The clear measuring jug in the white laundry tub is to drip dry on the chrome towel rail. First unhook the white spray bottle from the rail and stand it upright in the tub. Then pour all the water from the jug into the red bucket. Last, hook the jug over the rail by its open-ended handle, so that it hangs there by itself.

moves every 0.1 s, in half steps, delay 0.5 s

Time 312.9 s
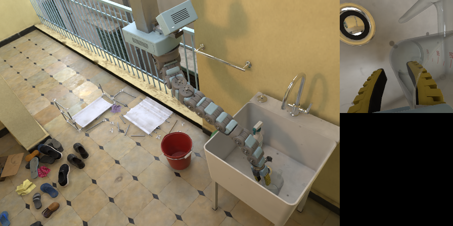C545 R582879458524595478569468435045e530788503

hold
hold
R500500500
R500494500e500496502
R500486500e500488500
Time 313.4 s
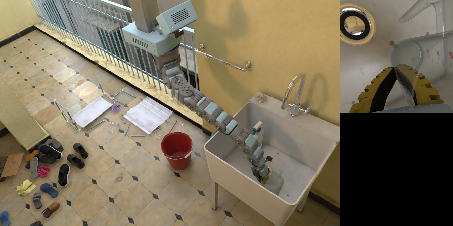C545 R582879458523595479569468435002e530788503

R502478498e500478500
R502468496e500466498
R502460498e498456496
R500456498e500448494
R500452498e500444494
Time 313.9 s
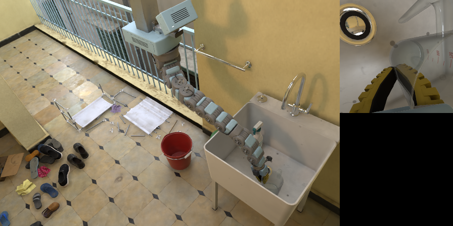C545 R582878458523595479569469435002e530787504

R502450498e500446496
R502454500e500452498
R502458500e498458500
R502460498e500460500
R500456498498500498500e500452498
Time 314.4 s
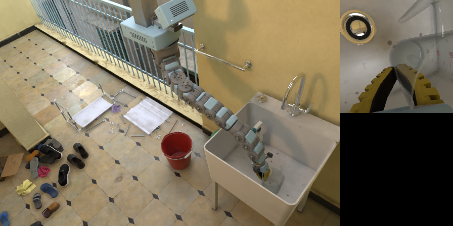C545 R582867458523595479569469435002e530775503

R502456500e500452498
R500456498e500454500
R502452500e500450498
R502450498e500448498
R500452498e500452498
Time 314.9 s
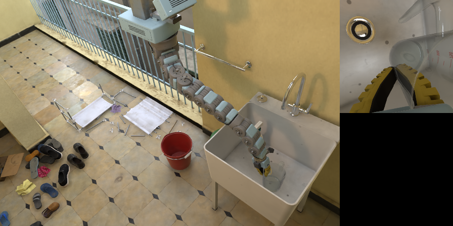C545 R582855458523595479569468435002e530763503

R500458500e500458500
R500458500e502456500
R502454500e502452498
R502452498e502450498
R500452498e502452498
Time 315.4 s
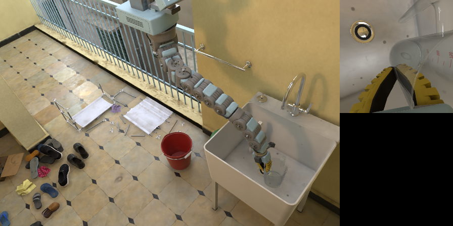C545 R582842458523595478569468435002e529750503

R500454500e500452498
R500454500e500452498
R502454498e502454498
R502454498e502454498
R502454500e502450498
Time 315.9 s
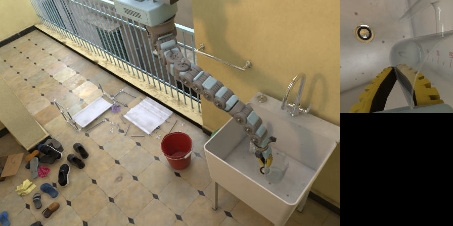C545 R582830458523595478569468435002e530738503

R500456500e500452498
R500454498e500454498
R500454500e500452498
R502452500e500450498
R500454498e502452498
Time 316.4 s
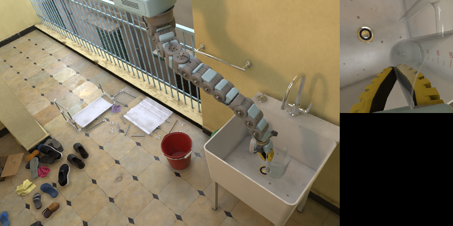C545 R582818458524595478569468435002e530725503

R500454498e500452498
R502454500e500452498
R502456500e502456498
R500462498e500464502
R500470498e500476504
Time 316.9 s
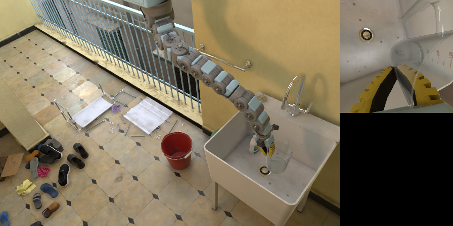C545 R582805458523595478569468435002e530713503

R500478502e498484502
R500486502e500484498
R500490496e502484494
Re500490494
hold
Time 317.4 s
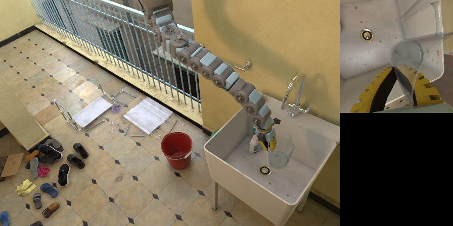C545 R582795458524595479569468435002e529704503

hold
hold
hold
B497500500
B490500500
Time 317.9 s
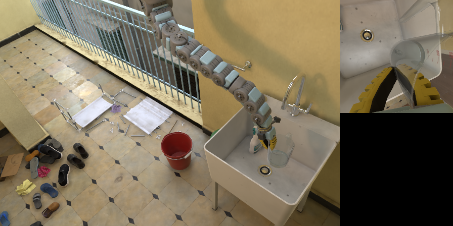C545 R582793458524595478569468435002e529702504

B482500500
B474500500
B467500500
B460500500
B453500500
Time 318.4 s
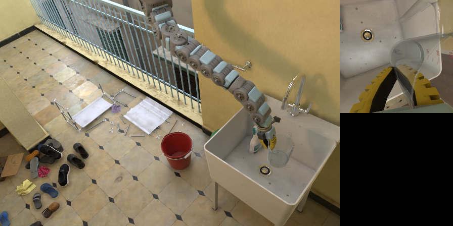C545 R581793459523595478569468435002e528702505

B448500500
B443500500
B439500500
B435499500
B433499500
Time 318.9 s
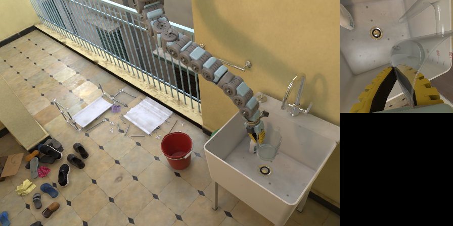C545 R567793473523595478569468435002e514702519

R500498500 B432500499
B431500499
B432500500
B434500500
B437499500
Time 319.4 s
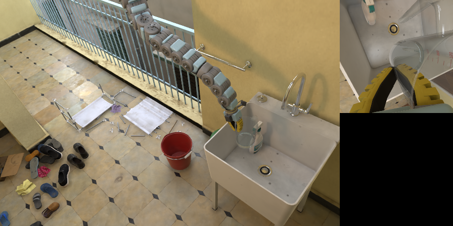C545 R541793497523595478569468435002e489702543

B440499500
B444500500
B450500500
B455500500
B462500500
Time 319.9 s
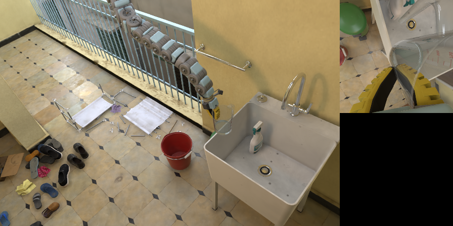C545 R514793523523595478569468435002e461702569

B469500500
B477500500
B485500500
B493500500
hold
